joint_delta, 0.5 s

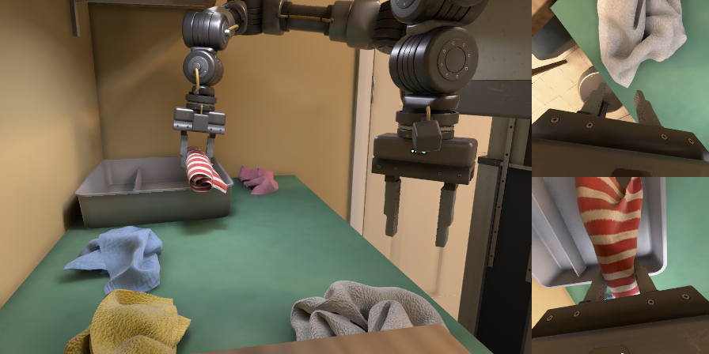R joints 106 55 -120 105 -68 -2 66, 514 -422 124, 12 -4 -99, -94 31 -13, 43. L joints 104 11 -115 119 -64 2 39, 418 96 117, 0 1 -100, 41 -91 -1, 51. Torso joints 711. Base. Camera 825 392 301, -51 -83 -24, -85 52 0

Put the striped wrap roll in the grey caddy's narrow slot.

R508540477409546485369497 L501500501501500501501500 B500500500
